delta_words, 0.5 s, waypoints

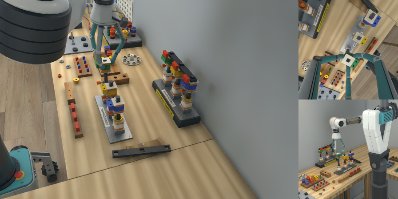R -118 444 701, -3 100 1, -93 -3 -36, 36, tips 0 -22 199, 22 13 199, -21 12 200. Base. Camera 630, 5 65 76, 100 -8 0

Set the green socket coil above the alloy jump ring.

R down 46 close 14t500501500i498499500m502499500
